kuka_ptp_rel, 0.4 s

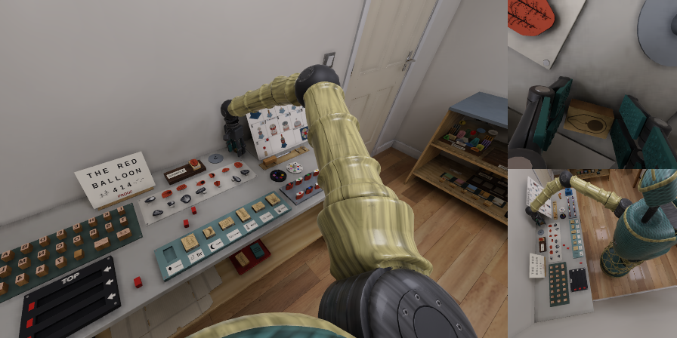R joints 109 42 33 63 120 61 -92, 889 -587 25, 1 -10 -100, 99 16 0, 56. Torso joints 628. Base. Head -40 40. Camera 116 -57 682, 59 -49 -65, -64 -77 0

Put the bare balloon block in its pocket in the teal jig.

PTP_REL {A1 0.34, A2 0.09, A3 0.03, A4 0.08, A5 -0.03, A6 0.30, A7 -0.04}
GRIP(40.3)
